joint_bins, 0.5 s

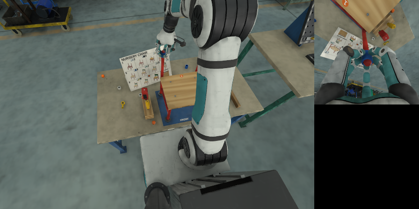R joints 4 26 92 9 61 -88, 632 2 466, 3 14 -99, 18 97 14, 24, tips 0 -20 147, 20 -6 146, 12 17 147, -11 16 147, -18 -6 146. Torso joints 806. Base. Head -12 62. Camera 6 174 1033, 46 -10 -88, -21 -98 0

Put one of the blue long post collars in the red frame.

157 144 139 211 125 49 16 128 128 128 128 128 128 128 128 128 128 128 128 128 128 128 128 128 128 128 128 128
